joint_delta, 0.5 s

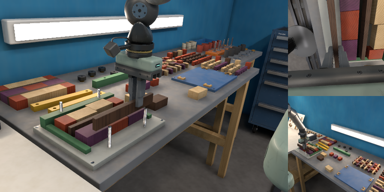R joints -24 29 5 113 -4 39 -59, 453 221 96, 0 0 -100, 100 0 0, 10. Torso joints 515. Base. Camera 100 683 351, 54 -75 -38, -79 -60 7

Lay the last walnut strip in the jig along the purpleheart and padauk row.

R495515501506499479506490
